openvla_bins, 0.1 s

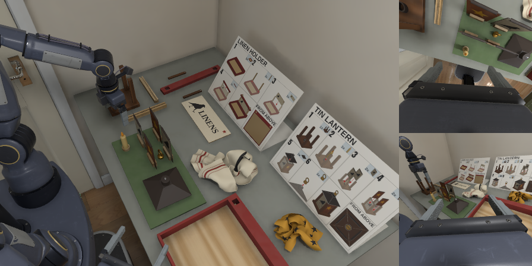R -141 268 793, 36 -58 73, 93 31 -20, 110. L -302 -72 1162, 0 65 76, 67 57 -48, 110. Base. Camera 1860, 0 -65 -76

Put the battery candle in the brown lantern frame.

128 128 128 128 128 128 255 128 130 130 128 128 128 162 128 128 128
